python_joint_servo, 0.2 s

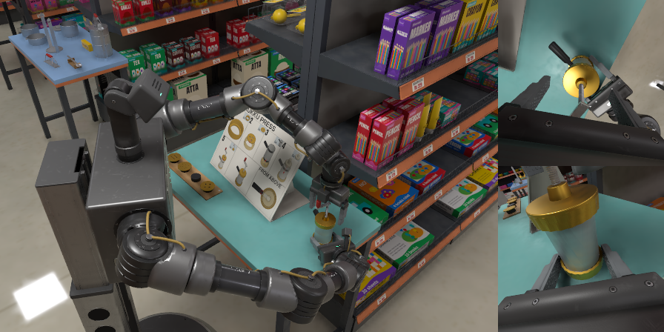R joints 70 15 -102 53 -14 49 -125, 614 28 839, -11 93 -34, 99 11 0, 67. L joints 112 -8 -134 67 -53 38 -155, 613 34 955, 0 0 -100, 59 -80 0, 100. Torso joints 713. Base. Camera 181 -906 1929, 15 77 -62, 98 -18 0
right.servo_j([1.215, 0.254, -1.782, 0.929, -0.240, 0.847, -2.181])
right.gripper.move(0.067)
left.servo_j([1.955, -0.140, -2.339, 1.165, -0.919, 0.656, -2.699])
left.gripper.move(0.100)
torso.move(0.713)
base.move(0.000, 0.000, 0.000)

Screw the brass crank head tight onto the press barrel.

right.servo_j([1.215, 0.252, -1.784, 0.926, -0.242, 0.846, -2.182])
right.gripper.move(0.054)
left.servo_j([1.922, -0.126, -2.247, 1.119, -1.043, 0.616, -2.340])
